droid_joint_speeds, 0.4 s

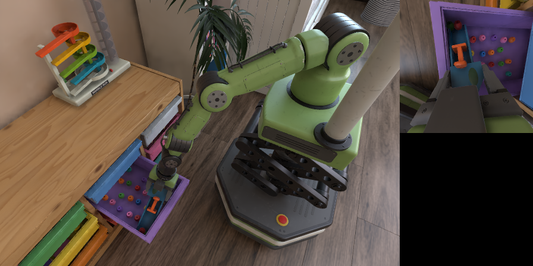R joints -39 103 13 53 7 5 -68, 384 372 357, 21 26 -94, 96 15 25, 71. Torso joints 16. Camera 55 633 1181, 31 -56 -77, -87 -49 0

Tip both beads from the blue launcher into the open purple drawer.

[-0.07, -0.10, -0.04, 0.06, 0.16, 0.16, 0.04, 0.38, 0.000]
